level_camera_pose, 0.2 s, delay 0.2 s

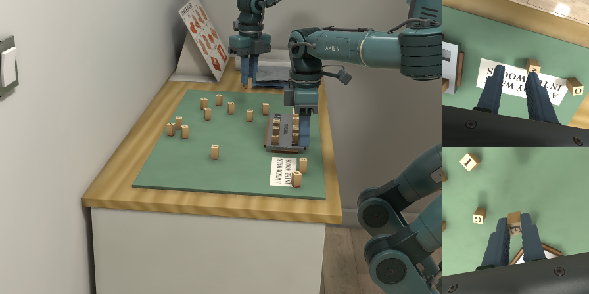R 85 466 1714, 0 100 -1, 81 1 58, 15. L 189 485 1305, 4 100 0, -7 0 -100, 27. Base. Camera 562, 1 36 93, 100 -2 0
R521616678500600499581501558015 L547621576504600500493500400027 B500500500

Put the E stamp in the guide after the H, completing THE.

R531617661500600498513502599011 L547624570500600500494500400027
